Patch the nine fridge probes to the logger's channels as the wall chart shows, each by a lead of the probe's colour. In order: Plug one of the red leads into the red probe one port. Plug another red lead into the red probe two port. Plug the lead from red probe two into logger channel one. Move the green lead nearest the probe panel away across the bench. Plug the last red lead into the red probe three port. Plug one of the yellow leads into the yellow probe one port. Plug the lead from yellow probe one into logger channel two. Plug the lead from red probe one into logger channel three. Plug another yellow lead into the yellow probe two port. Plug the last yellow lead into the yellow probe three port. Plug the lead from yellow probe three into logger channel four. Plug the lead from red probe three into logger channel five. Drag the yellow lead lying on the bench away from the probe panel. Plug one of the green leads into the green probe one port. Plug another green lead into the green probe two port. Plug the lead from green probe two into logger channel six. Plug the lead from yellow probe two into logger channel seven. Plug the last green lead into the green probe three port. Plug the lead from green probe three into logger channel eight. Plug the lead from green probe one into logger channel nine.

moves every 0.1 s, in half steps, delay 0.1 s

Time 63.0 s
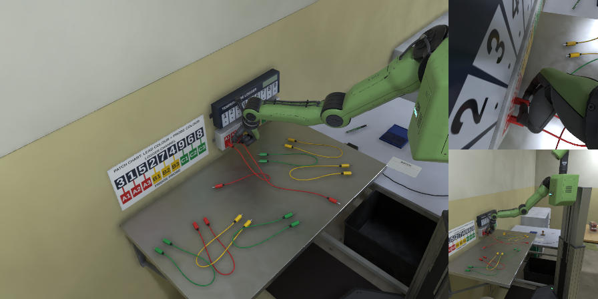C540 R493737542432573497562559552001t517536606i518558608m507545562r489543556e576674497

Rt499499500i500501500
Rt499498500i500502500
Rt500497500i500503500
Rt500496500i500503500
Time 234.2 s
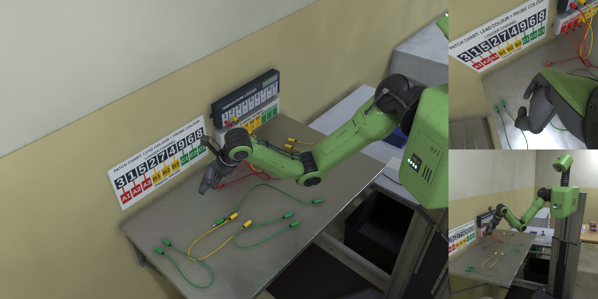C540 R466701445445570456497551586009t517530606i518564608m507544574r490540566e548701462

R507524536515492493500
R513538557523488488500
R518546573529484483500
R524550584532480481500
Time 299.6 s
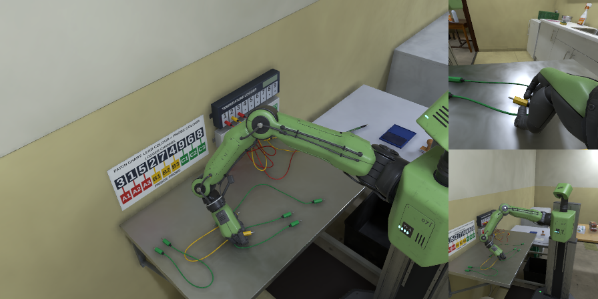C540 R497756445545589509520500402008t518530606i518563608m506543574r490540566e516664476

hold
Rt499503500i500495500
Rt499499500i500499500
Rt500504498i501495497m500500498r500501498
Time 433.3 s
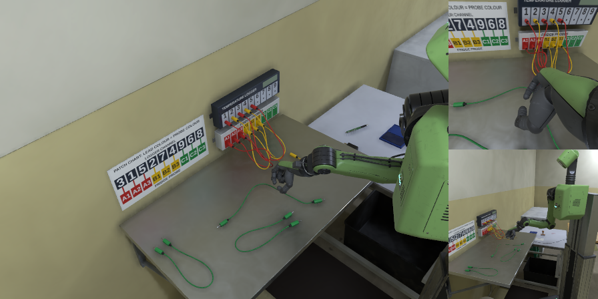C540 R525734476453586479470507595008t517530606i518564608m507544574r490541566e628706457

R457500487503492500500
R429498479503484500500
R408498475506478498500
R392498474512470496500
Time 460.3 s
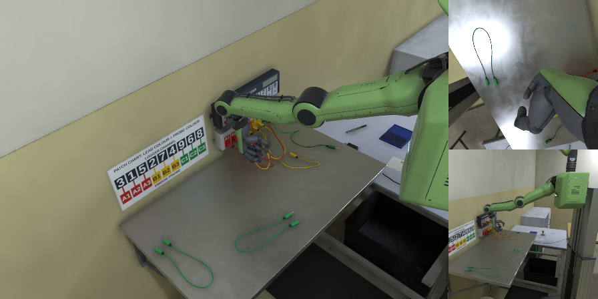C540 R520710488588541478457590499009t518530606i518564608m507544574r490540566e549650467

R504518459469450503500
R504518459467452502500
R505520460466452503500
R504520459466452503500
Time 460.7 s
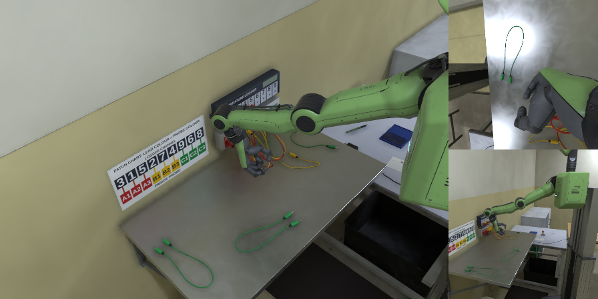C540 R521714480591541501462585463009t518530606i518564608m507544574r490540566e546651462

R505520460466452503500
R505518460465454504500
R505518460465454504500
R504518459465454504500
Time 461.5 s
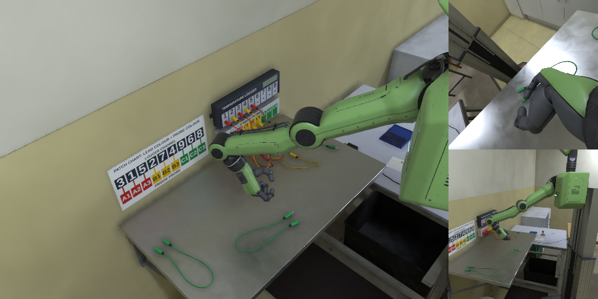C540 R523723465576557533502549413009t518530606i518564608m507544574r490540566e544655451

R507520456460456503500
R508522455459458505500
R507522456460458506500
R511526455458460506500
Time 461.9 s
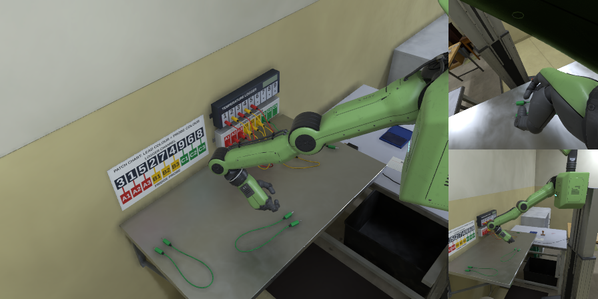C540 R524728455562569536529522407009t518530606i518564608m507544574r490540566e542655446

R508526455459460507500
R514538455460464509500
R512542462463468512500
R514550477476480513500
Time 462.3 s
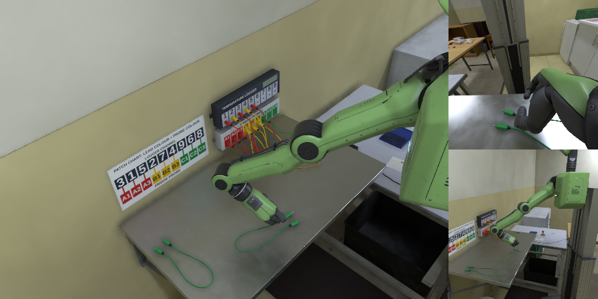C540 R526736446549582529553499415009t518530606i518564608m507544574r490540566e544659441

R511546494490494513500
R509530503
hold
hold
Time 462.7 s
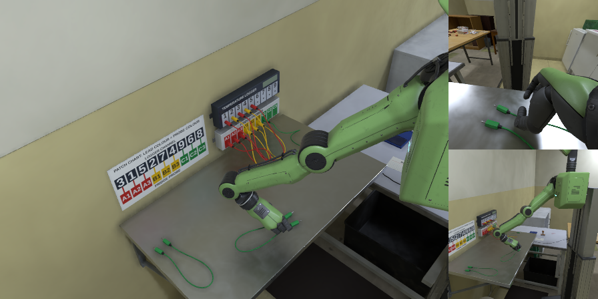C540 R527743445543586527556498417009t518530606i518564608m507544574r490540566e547664440

R499500499500500500500
hold
hold
R507516504500500503500
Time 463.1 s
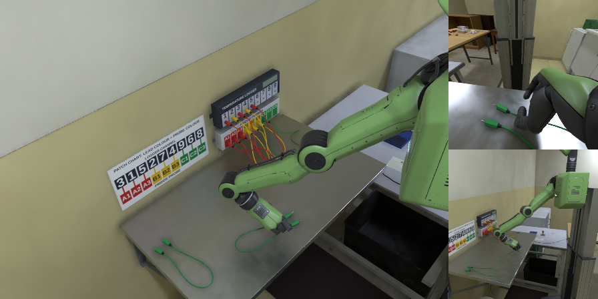C540 R527743445543586527556498417009t518530606i518564608m507544574r490540566e548664440

R513534510500500506500
R521548513500500508500
R521550513500500511500
R521542510
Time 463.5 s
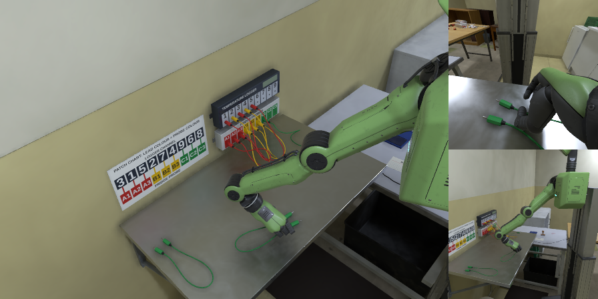C540 R531751447538589527555501417009t518530606i518564608m507544574r490540566e551668441

R521528510
R520516511
R520510511499502499500
R518506510
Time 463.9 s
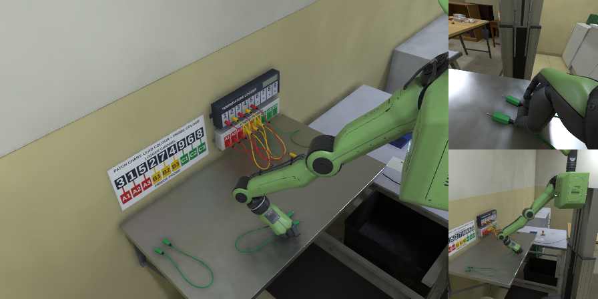C540 R535756449537589526555502417009t518530606i518564608m507544574r490540566e555672441

R517504508500500497500
R511504506
hold
R501502501500500500500
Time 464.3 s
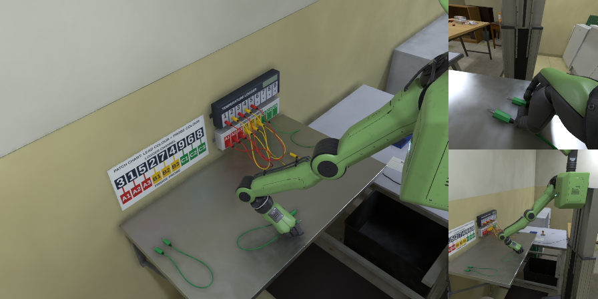C540 R537756451539589526555501416009t518530606i518564607m507544574r490540566e557673442

Rt500505500i501496500
hold
Ri500496500
Ri500496500
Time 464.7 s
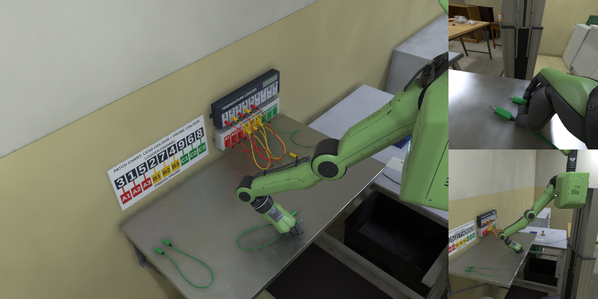C540 R537756451538589526555501416004t518533606i518561607m507544574r490540566e557674442

Rt499501500i499500500
Rt500501499i501497499r500500499
Rt500507497i501493497m500500497r500500497
Rt501510495i502489495
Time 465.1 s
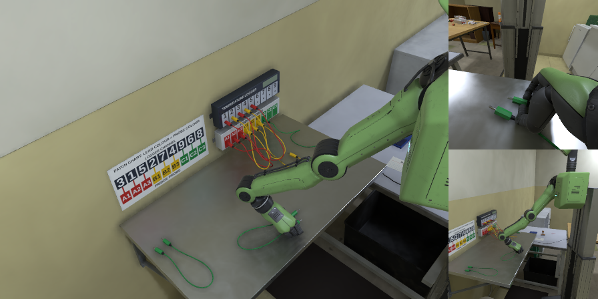C540 R538756451538589526555501416002t518534606i519559607m507544573r490540565e557674442

Rm500500497r500500497
Rm500500497r500500497
Rt501510496i502491496m500500497r500500497
Rm500500497r500500497
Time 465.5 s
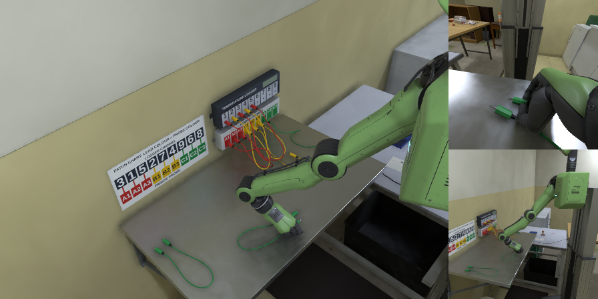C540 R538756451538589526555501416001t518535606i519558607m507544569r490540561e557674442

Ri502490495m500500497r500501497
hold
Rt501511495m500500497r500501498
hold
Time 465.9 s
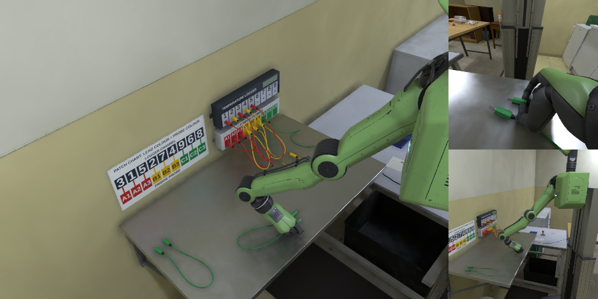C540 R538756451538589526555501416001t518535606i520558607m507544565r490541558e557674442

R500492500500500497500t501517491i502484491m500501498r500501499
R499476499499500493500t502523486i503479486r500501499
R497462500497500489500t503521486i504480486
R497456500497500483500t502518490i503483490m500501498r500501498
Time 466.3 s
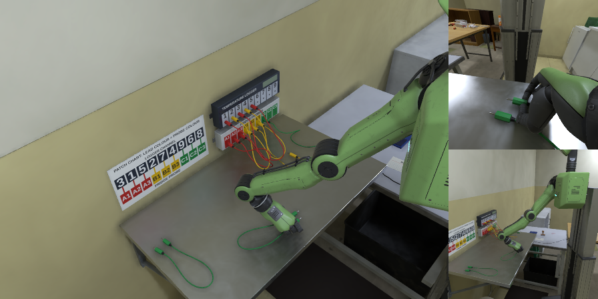C540 R537752451542587525555497416001t517535606i519557608m507545563r490543557e557673441

R492454506504504482500t502513493i503487493
R485452516514512483500t501511494i502489494
R479458527527522490500
R475468537537530497500m500500501
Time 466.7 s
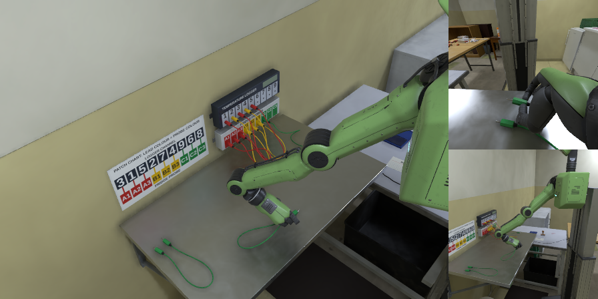C540 R535742454554579529547500412001t517535606i518557608m507546562r490543555e550665445

R473478541541536504500
R473480541542538505500
R475482540541538507500t502513493i503488493r500500501
R472480540540538508500t502512494
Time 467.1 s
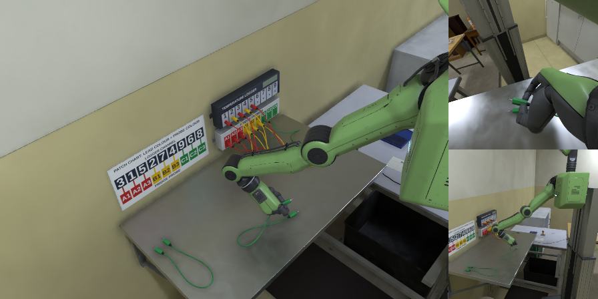C540 R530737463560571536522529407002t517535606i519557608m507546562r490543555e552666448

R475480537540540508500i502489494
R476480536538542510500
R479478535537542511500
R480476534534544511500
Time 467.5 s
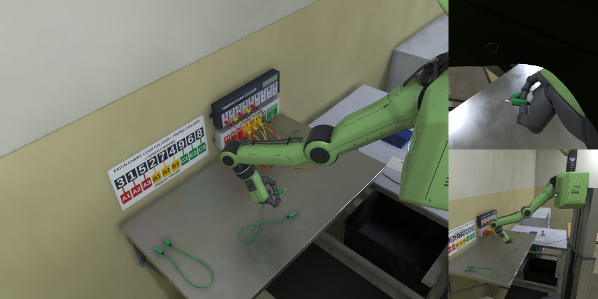C540 R525733470567565536492554416001t517535607i523557608m507546563r490543556e555669450

R482474533534544511500
R483474534533544513500
R483472531531546514500
R485470530530546515500
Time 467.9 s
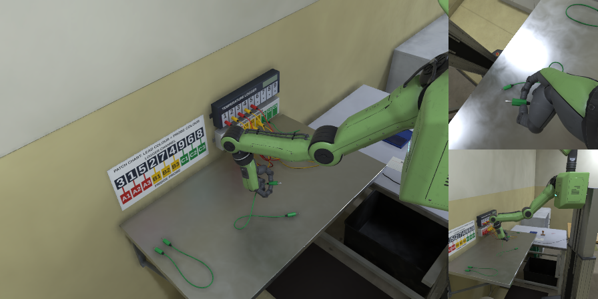C540 R521727477571564528462570439001t517535607i523557608m507546563r490543556e558671453

R487468530530546515500
R489466528527548515500t504512493
R489466526526548517500
R489462526526548520500
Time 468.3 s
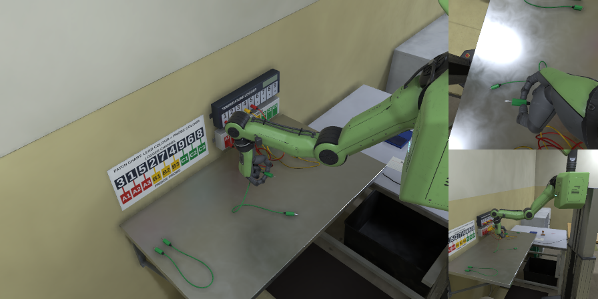C540 R518720482571568517438573471001t517535606i523557608m507546563r490543556e563674455

R490460524524548521500i498489493
R493460521521548521500
R493458521520548522500
R496456518519546524500
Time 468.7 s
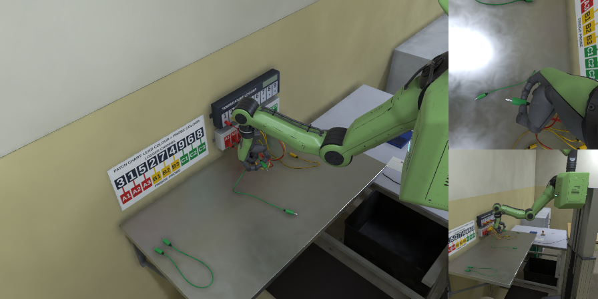C540 R516712486563577504423563508001t518535606i522557608m507546563r490543556e568676457

R494454517516546527500
R497452514514548528500
R499448513513546530500
R500446511512546531500t504512494i499489494
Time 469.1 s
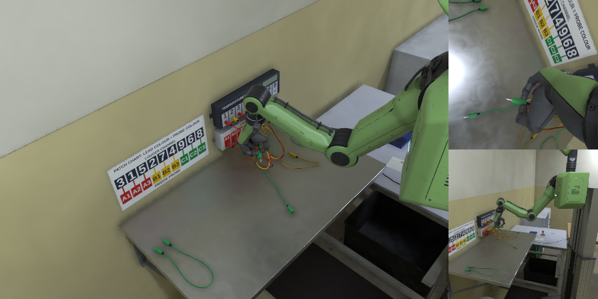C540 R514702489545589495420543541001t518535606i522557608m507546563r490543556e573679458

R501446510510546532500
R503444506509544534500
R506440503507544535500i502490495
R508438500504542538500
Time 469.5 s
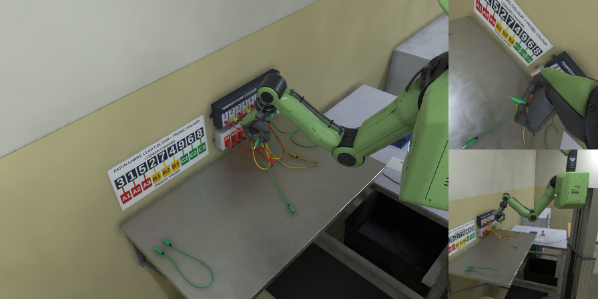C540 R514691490519598490430521568001t521535606i518557608m507546563r490543556e578681460

R511436497502540538500
R513434496500540540500
R515434490497538542500
R518432487497536545500t500514492i503487492
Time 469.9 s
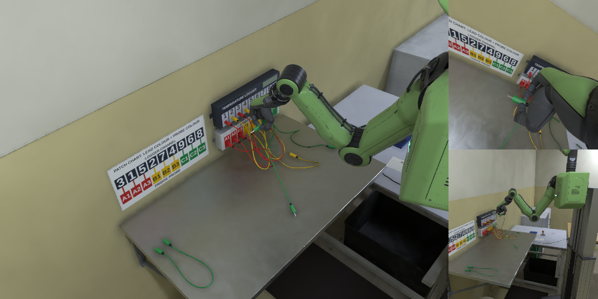C540 R515677489486598490449502586001t521535606i518558608m507546563r490543556e584683462

R521432484496532544500t500516491i503485491
R524434481495528542500t501518489i504483489
R523444483495524537500t501520488i504481487
R517460486495516528500t502522486i505479485
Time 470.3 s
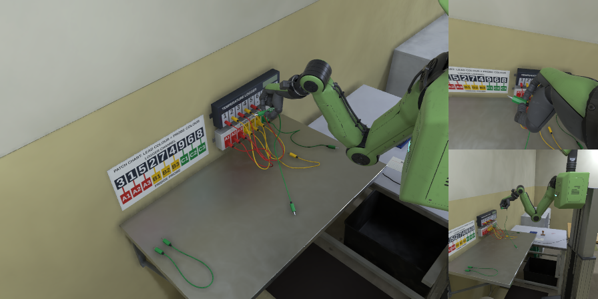C540 R519663486455589493470492595001t520536606i518558608m507546563r490543556e590684464

R510476490496510518500i505480485
R503490494t501517490i504483489m500500499r500500499
Rt500513493i503487492m500500498r500501498
Rt499510495i502489494m500500499r500501499
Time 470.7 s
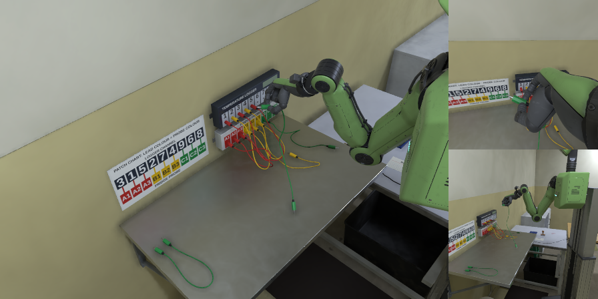C540 R520659485447585493475492596001t520536606i518558608m507546562r490544555e591684464

R500500500i502489493
Rm500500501r500499501
hold
hold
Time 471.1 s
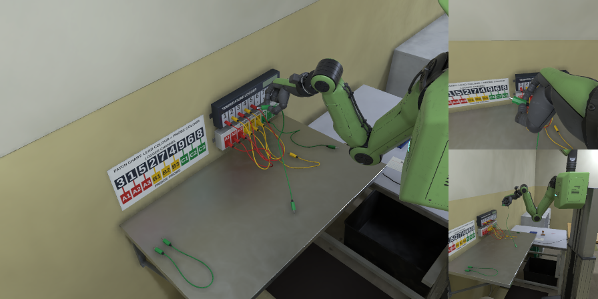C540 R520659485447585493474492596001t519535606i518558608m507546562r490543555e591684464

hold
hold
hold
B500500494
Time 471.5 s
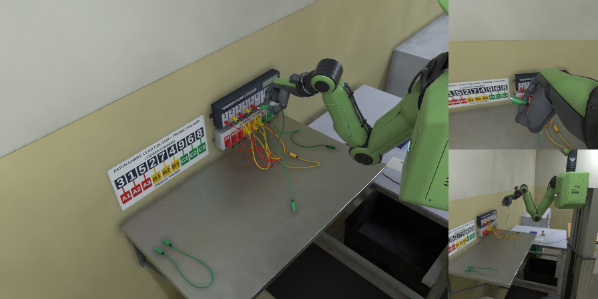C540 R520659485447585493474492596001t519535606i518558608m507546562r490543555e591684464

B500500481
B500500464
B500500449
R504500501 B500500438
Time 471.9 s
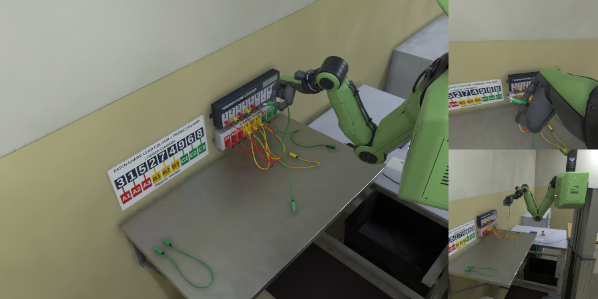C540 R529660492447585498483492598001t519535606i518558608m507546562r490543555e598684465

R504500501 B500500430
B500500426
B500500427
B500500432
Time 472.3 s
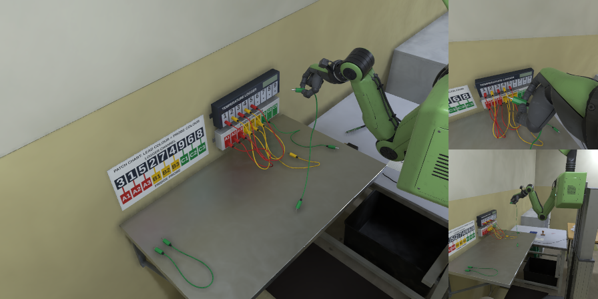C540 R555660507448585509504492600001t519535606i518558608m507546562r490543555e616684466

B500500441
B500500453
B500500468
B500500483
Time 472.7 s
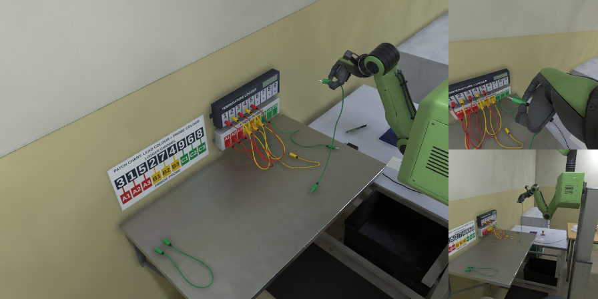C540 R574660514450585517519492598001t519535606i518558608m507546562r490543555e628684465

R496500501 B506500499
B520500512
B533501521
B537501523
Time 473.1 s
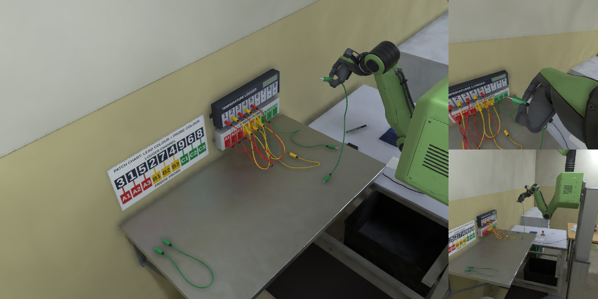C540 R567659517449584516516491598001t519535606i518558608m507546562r490543555e622684471

B529501517
B514500507
R512492486
hold
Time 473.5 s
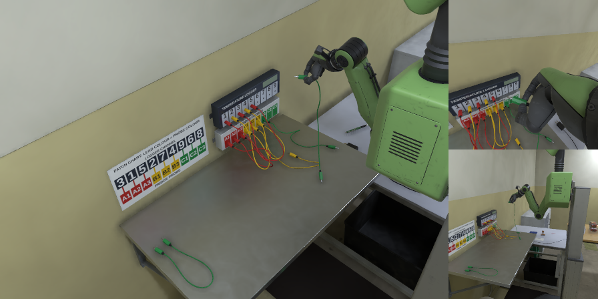C540 R555660524449585514513492599001t519535606i518558608m507546562r490543555e614684477

hold
hold
Rt499510495i502488493
hold
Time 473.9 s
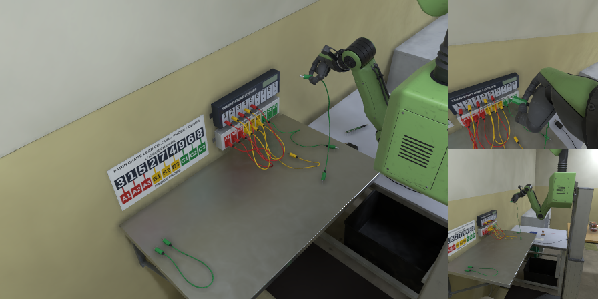C540 R556660523449585514513492599001t519535606i518558608m507546562r490543555e614684476

hold
hold
hold
hold
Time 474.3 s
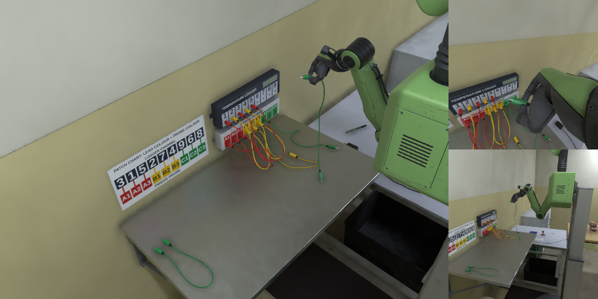C540 R557659522449585514513492599002t517535606i518557608m507546562r490543555e614684476

hold
hold
hold
R501500498
